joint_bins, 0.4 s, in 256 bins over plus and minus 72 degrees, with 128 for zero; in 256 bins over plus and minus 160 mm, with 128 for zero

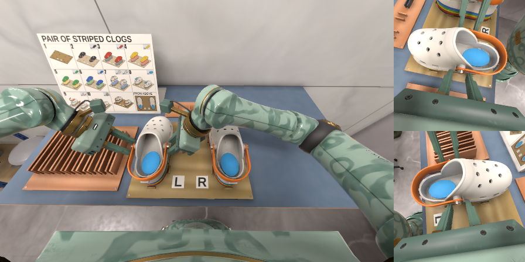R joints 72 19 -70 120 94 -91 29, 379 78 91, 0 58 -82, 100 0 0, 30. L joints 63 78 -59 131 124 -75 -24, 378 216 91, 0 -58 -82, -100 0 0, 30. Torso joints 244. Base. Head 0 55. Camera 179 0 458, 57 0 -82, 0 -100 0

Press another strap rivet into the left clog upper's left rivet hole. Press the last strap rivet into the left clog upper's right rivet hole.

128 128 128 128 128 128 128 69 130 131 130 128 135 125 126 70 128 128 128 128 128 128
